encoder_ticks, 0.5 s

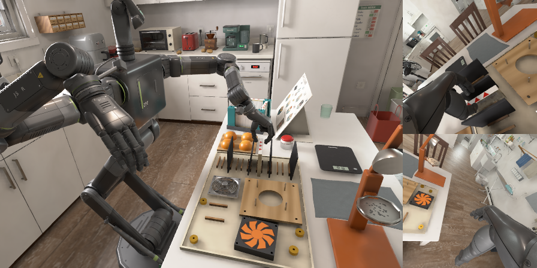R joints 90 108 -50 129 90 -92 41, 276 -457 1159, 0 0 -100, 94 -34 0, 96, tips 15 -12 123, 21 106 124, 4 106 125, -13 107 122, -28 104 102. L joints 87 36 -99 106 45 -72 85, 517 120 905, 0 0 -100, -100 -8 0, 26, tips 15 -26 124, 24 -67 125, 6 -67 125, -10 -41 66, -21 -39 60. Torso joints 305. Base. Camera 600 -840 1452, -31 83 -47, 95 32 -6
3074,3273,1483,3510,3073,999,2511,96,15,-12,123,21,106,124,4,106,125,-13,107,122,-28,104,102,3038,2461,917,3251,2562,1227,3010,26,15,-26,124,24,-67,125,6,-67,125,-10,-41,66,-21,-39,60,305,0,0,2048

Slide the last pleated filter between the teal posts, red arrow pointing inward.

3074,3273,1483,3510,3074,999,2511,96,15,-12,123,21,106,124,4,106,125,-13,107,122,-28,104,102,2998,2453,904,3230,2521,1250,3017,26,15,-26,124,24,-66,125,6,-67,125,-10,-41,66,-21,-39,59,305,0,0,2048
